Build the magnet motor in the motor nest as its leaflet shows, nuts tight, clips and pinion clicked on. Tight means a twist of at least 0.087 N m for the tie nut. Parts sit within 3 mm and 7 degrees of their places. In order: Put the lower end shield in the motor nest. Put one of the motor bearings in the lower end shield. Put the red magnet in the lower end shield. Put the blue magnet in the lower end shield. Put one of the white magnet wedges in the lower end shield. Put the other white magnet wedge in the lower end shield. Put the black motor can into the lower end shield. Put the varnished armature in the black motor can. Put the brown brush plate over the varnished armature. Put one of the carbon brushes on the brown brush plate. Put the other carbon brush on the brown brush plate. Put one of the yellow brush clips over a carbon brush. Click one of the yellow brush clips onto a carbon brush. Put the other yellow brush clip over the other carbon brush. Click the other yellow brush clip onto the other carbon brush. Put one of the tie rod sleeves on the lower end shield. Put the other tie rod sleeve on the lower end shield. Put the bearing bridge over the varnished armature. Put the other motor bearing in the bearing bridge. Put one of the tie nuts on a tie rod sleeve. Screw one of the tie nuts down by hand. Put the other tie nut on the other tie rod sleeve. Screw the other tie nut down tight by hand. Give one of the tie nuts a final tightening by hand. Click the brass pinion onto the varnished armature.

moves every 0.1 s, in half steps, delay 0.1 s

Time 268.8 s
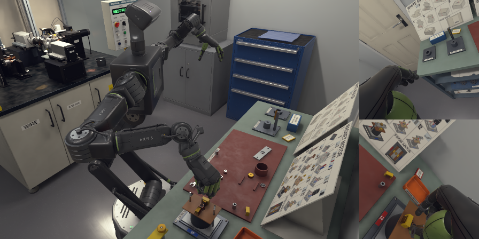C532 R522658393492599488584500446014t515526624i516567625m506543573r490541562l478540556e429614401 L544616594499600500401499515096t515512623i521394624m504394625r487393622l472396602e495604660

R499498502m500500501r500500502
R499498502m500500501r500500502
Rr500500502l501500501
Rr500500502
hold
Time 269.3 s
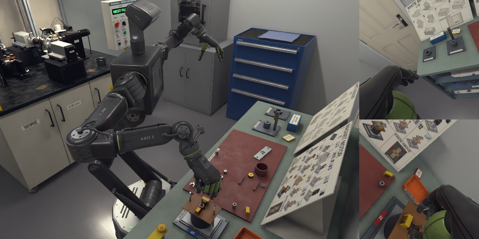C532 R522658393492599486584499446020t515522624i515571625m506543574r490540565l479540559e430613400 L544616594499600500401499515096t515512623i521394624m504394625r487393622l472396602e495604660

Rl500499501
R499504502
R499520502500498500500
R497532501
R498530499
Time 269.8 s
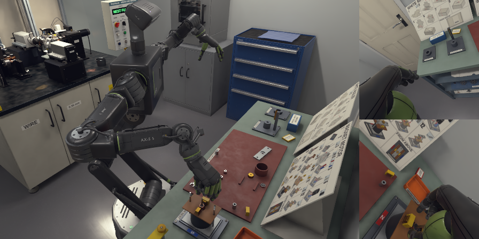C532 R522661393492599486584499446020t515522624i515571625m506543574r490540566l479539560e430613400 L544616594499600500401499515096t515512623i521394624m504394625r487393622l472396602e495604660

R500518500
hold
R499500502
Rt500503500i500498500
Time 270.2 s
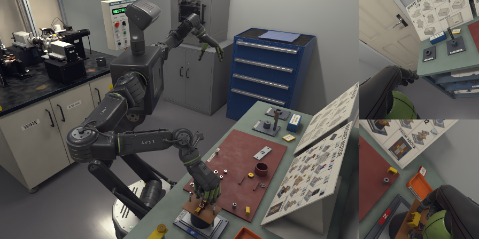C532 R522665393492599486584499446020t515522624i515571625m506543574r490540566l479539560e430613400 L544616594499600500401499515096t515512623i521394624m504394625r487393622l472396602e495604660

Rt500511500i500490500
Ri500490500
Rt500503500i500498500
Rt501503498i501496498m500500497r500500498l500501498
Rt501507497i501493497r500500497l501500497
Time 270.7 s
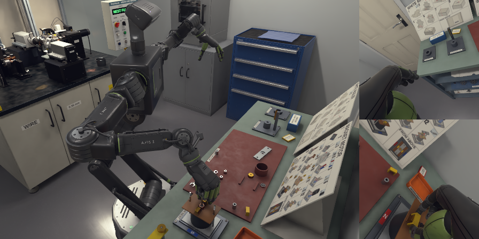C532 R522665393492599486584499446010t515529625i515566626m506543574r490540566l479539560e430613400 L544616594499600500401499515096t515512623i521394624m504394625r487393622l472396602e495604660

Rt501507498m500500497l501501497
Rt501509498i501492498m500500497r500500497l501501497
Rm500500497r500500497
Rm500500497l500500498
